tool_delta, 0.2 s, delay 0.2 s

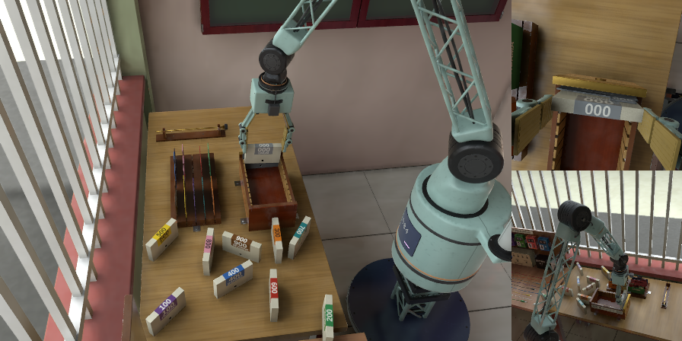R 52 994 1163, -7 100 0, 99 7 14, 120. Base. Camera 1156, 2 69 72, 100 -2 0

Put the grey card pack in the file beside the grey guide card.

R500497524493500500497 B500500500
